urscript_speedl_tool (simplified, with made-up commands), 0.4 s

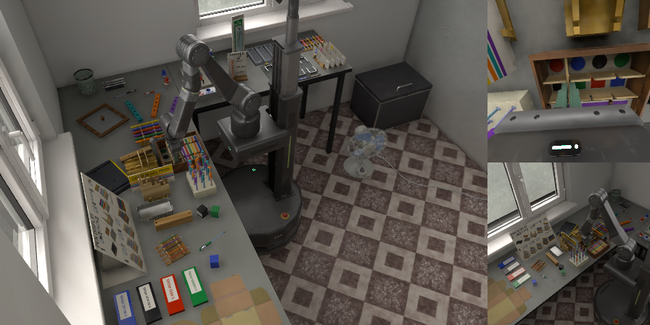R -348 1469 1437, 0 100 0, -37 0 93, 3. Base. Camera 1514, -1 72 69, 100 2 0

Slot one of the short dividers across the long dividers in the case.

speedl(in_tool([0.003, -0.001, -0.010, 0.00, 0.00, 0.01]), a=5)
rq_move(223)
set_base([0.000, 0.000, 0.000])
